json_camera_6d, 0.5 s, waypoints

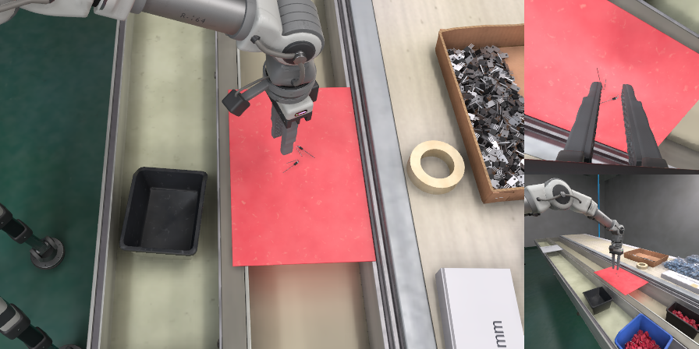R 31 -55 893, -3 47 88, -41 -81 42, 22. Camera 910, 2 -47 -88
{"arm": {"position": [0.031, -0.055, 0.893], "rotation": [-0.909, 0.355, -0.216, -0.415, -0.808, 0.418], "gripper": 0.022}}

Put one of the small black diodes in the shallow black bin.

{"arm": {"position": [0.057, -0.032, 0.934], "rotation": [-0.778, 0.548, -0.308, -0.628, -0.694, 0.351], "gripper": 0.022}}
